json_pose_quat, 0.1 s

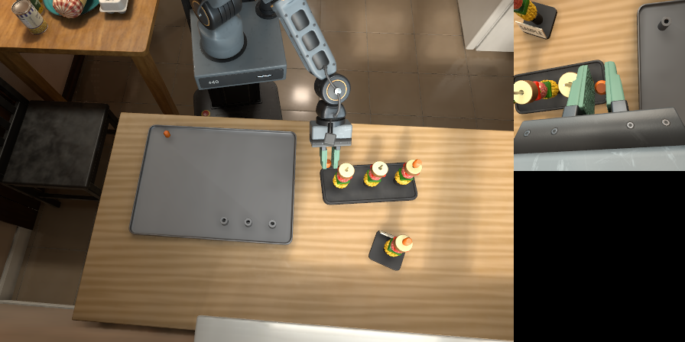R 565 242 1026, 71 -6 -70, -9 -100 -1, 16. Camera 882 50 1865, -35 1 -94, 12 99 -4
{"arm": {"position": [0.565, 0.242, 1.026], "rotation": [0.015, 0.921, -0.044, 0.386], "gripper": 0.016}}

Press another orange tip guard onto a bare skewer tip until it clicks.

{"arm": {"position": [0.573, 0.295, 1.048], "rotation": [0.012, 0.923, -0.036, 0.383], "gripper": 0.000}}
